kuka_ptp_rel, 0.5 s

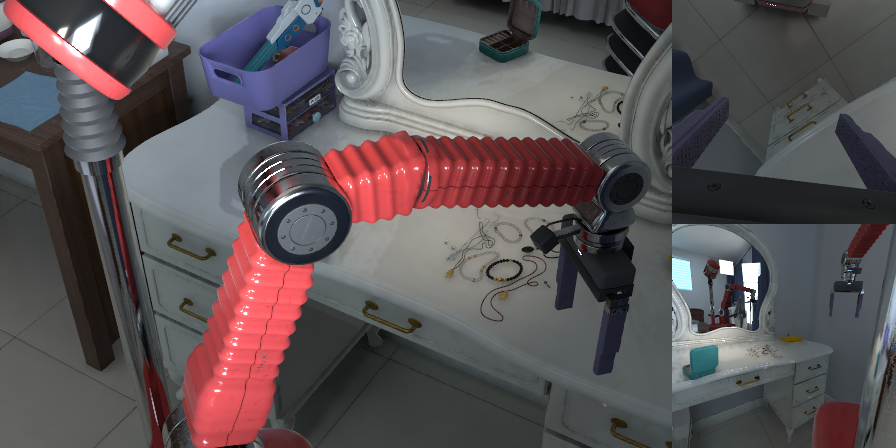R joints -6 13 91 0 76 6, 547 57 1064, 0 0 -100, -1 100 0, 121. Camera 43 -837 2037, 14 77 -62, 98 -20 -4

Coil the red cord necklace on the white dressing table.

PTP_REL {A1 -11.10, A2 6.49, A3 -1.57, A4 -0.05, A5 -5.03, A6 -3.97}
GRIP(54.1)
